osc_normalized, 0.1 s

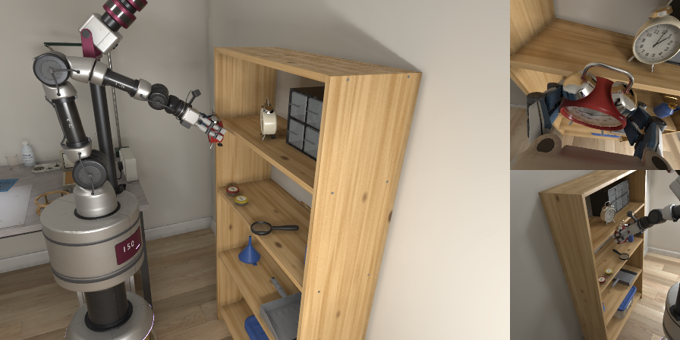R 387 301 1208, 62 56 -55, 66 -75 -1, 100. Camera 955 -910 1616, -29 87 -40, 94 33 3

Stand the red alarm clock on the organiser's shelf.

[0.007, 0.066, 0.125, -0.005, 0.005, 0.053, -0.37]
